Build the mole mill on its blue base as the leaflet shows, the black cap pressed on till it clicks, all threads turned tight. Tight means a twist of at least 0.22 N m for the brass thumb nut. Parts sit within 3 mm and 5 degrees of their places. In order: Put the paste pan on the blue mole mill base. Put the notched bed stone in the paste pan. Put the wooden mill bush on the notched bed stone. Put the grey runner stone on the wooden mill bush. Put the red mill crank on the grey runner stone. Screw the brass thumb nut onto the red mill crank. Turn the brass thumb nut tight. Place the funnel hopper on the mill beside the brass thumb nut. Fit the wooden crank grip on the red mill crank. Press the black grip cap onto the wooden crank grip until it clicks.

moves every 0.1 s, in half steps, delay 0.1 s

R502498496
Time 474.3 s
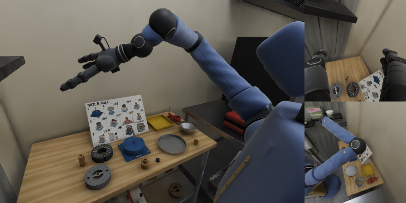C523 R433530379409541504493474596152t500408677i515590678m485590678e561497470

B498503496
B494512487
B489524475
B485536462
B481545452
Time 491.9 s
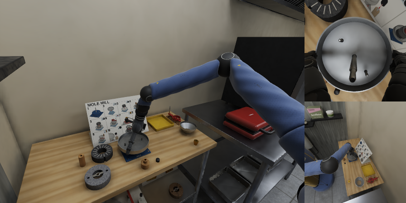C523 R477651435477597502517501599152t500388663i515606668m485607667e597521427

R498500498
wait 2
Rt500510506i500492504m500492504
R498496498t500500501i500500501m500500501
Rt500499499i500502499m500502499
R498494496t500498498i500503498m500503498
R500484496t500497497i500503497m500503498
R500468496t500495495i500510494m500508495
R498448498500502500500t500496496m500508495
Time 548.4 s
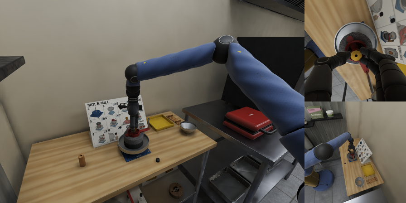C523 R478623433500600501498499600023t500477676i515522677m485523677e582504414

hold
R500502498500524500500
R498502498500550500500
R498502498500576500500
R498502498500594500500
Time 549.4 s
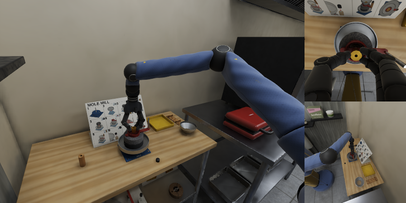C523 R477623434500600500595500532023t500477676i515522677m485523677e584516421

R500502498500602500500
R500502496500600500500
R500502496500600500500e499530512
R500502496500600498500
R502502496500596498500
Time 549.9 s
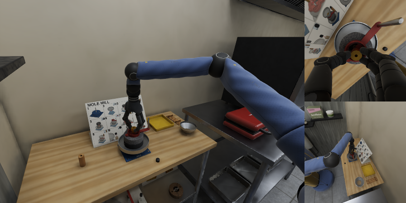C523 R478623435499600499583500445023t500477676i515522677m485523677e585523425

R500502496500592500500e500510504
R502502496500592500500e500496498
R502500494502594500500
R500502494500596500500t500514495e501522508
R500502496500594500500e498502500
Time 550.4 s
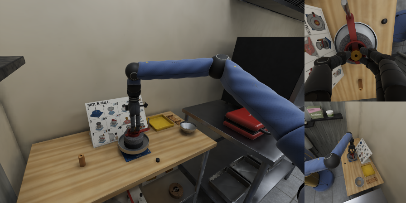C523 R478623435499600500514500401023t500477676i515522677m485522677e587525426

R500502494500592500500e496498498
R500502494500590500500
R500502494500588500500e498518506
R498502494500588500500e496496498
R498500494500588500500
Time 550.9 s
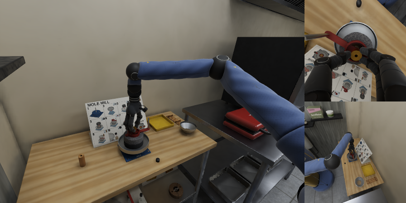C523 R479623435499600501437500422023t500477676i515522677m485523677e587524425

R498502494500590500500e496514504
R498502496500592500500e496500498
R498500494500590500500e494492494
R498502494502588500500
R498502496500590500500e496510502
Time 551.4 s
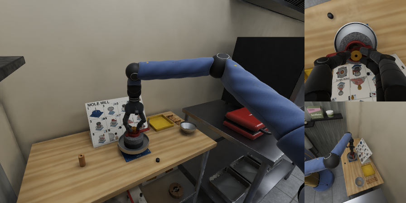C523 R479623434499600501400500492023t500477676i515521677m485522677e587523425

R498502496500592500500e494496496
R498500496500592500500
R498500496502594500500e496518506
R498502496502598500500
R498502496500586500500e494504500
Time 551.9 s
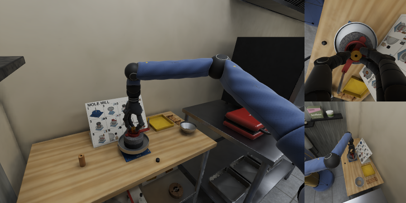C523 R478623433500600502429499570023t500477676i515521677m485522677e585525426

R498500496500568502500e497478490
R498500498502542500500e495476488
R500500498
R500502498500504500500
hold
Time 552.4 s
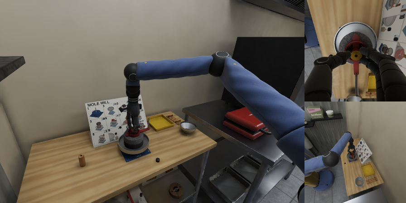C523 R478623433501600501456499590023t500477676i515521677m485523677e585521424

Rt500512496i500493498m500491497
R500498498t500505498i500497499m500496499e496496496
R500496498500498500500t500499500i500501500m500501500e495486492
R500496498500482500500t500498500i500502500m500502500e497484492
R500496498500458500500t500497500i500503500m500503500
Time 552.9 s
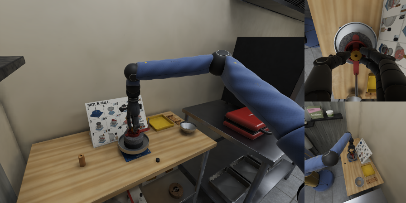C523 R478623434500600501451499587026t500475676i515523677m485524677e585518422

R500496498500430500500t500497500i500504500m500504500
R502496498500410500500t500495500i500506500m500506500e497478490
R502496498500400500500t500495500
R500496496500398500500i500504501e497474486
R500498498500396500500m500501501
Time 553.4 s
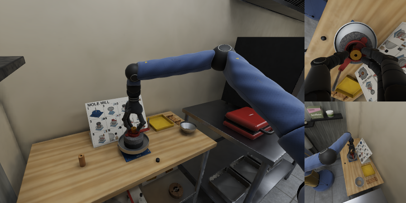C523 R478623434500600501404499526039t500468676i515529677m485530677e585511419

R500498500500398500500e495472482
R500496500500398500500
R498496498500398500500
R498496498500396500500e489472481
R498498498500398500500
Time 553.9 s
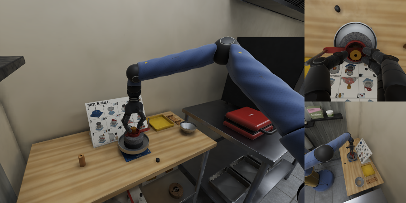C523 R478623434499600501422500437040t500468676i515530678m485530678e584503414

R498496498500398500500e484470475
R498500498500396500500
R498498496500394500500e480470471
R498498496500392500500
R498496498500392500500e478468468
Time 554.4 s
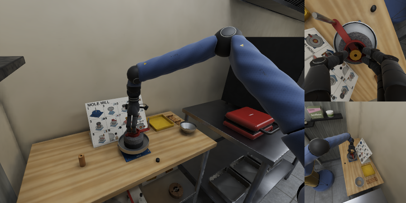C523 R478623434499600500508500400040t500468676i515530678m485530678e580494407

R498496498500392500500
R498496498500392500500
R498498496500392500500e471472464
R498498496500390500500
R498496494500392500500e469472460
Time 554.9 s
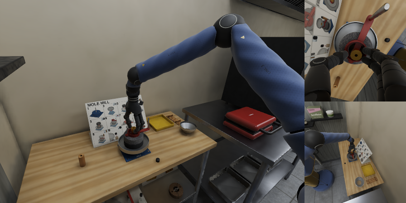C523 R478623434500600499583500444040t500468676i515530678m485530678e574486399

R500496494498396500500
R500496496498400500500e485492483
R500498496500402502500e496504500
R502500496500402502500e498508506
R502498496500402500500e496506504
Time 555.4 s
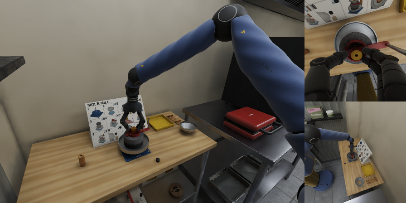C523 R478623434500600500590500543040t500468676i515530678m485530678e570481391

R500496496500402500500e494506502
R500496496500402500500e494506502
R502498496500402500500e496506502
R502498496500408500500e496506504
R500496496500424500500e496506504
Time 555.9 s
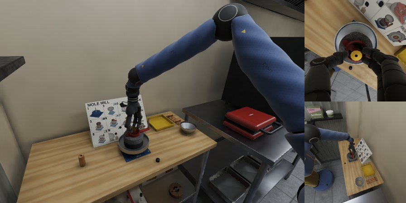C523 R478623433501600501524499597040t500468676i515530678m485530678e570480391

R500496498500446500500e496506504
R500498498500472500500
hold
hold
R500498496t500501501i500497500m500497500e499512512
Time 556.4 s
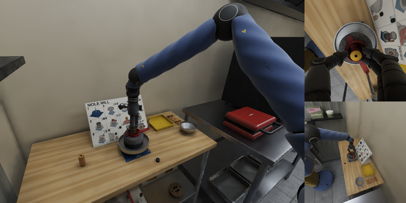C523 R478623434500600501498499600040t500468676i515530678m485530678e570480390

Rt500510501i500495500m500494500e501516518
R500500498i500495500
Rt500506500i500495500m500494500
Ri500495500m500495500
R498498496500504500500t500505498i500498499m500498499
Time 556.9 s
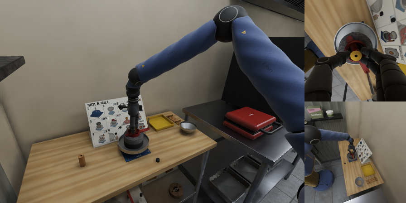C523 R478623434500600501499499600027t500475677i515524678m485524679e571481392

R498498496500522500500t500509497i500496498m500495498
R498498496500546500500t500510497i500496498m500494498
R498498498502574500500
R498496498502596500500t500509497i500495498m500492497
R500496498500608500500t500510496i500494498m500491497
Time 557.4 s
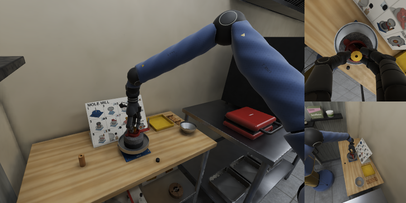C523 R478623433500600501539499592024t500477677i515523677m485524678e573484396

R500496498500608500500t500511496i500493498m500490497
R500496498500608498500
R500496498500610498500
R500496498500610500500i500493498
R502496496502608500500e510540531
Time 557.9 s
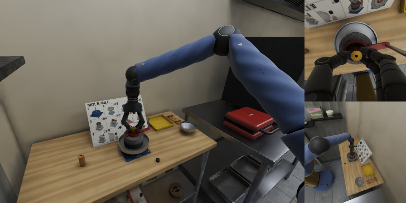C523 R477624434500600499600500507023t500478676i515523677m485524678e580497409

R502496496502606500500
R500496496500604500500
R500496496500602500500
R500496496500602498500e502538522
R500496494500604498500
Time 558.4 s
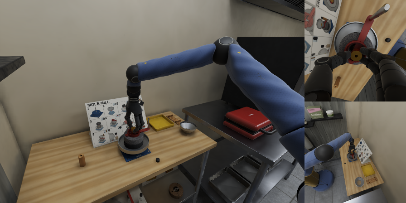C523 R478624435499600500563500422023t500477676i515522677m485523678e584506416

R500496494500602500500
R500496494500602500500e506538522
R500496494500602500500
R500496494500602500500t500511496i500495498m500492497
R500496494500600500500e499532514
